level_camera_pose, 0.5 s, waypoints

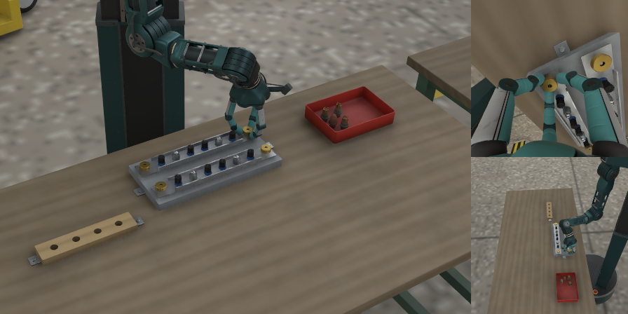R 77 1187 1594, 1 100 0, -43 0 -90, 24, tips 0 -19 153, 19 11 152, -17 10 153. Base. Camera 1229, 2 63 78, 100 -4 0
R519797648501600500457500410024t500500500i500500500m500500500 B500500500

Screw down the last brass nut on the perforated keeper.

R519797648500600500452500412005t500508496i489493495m512493493
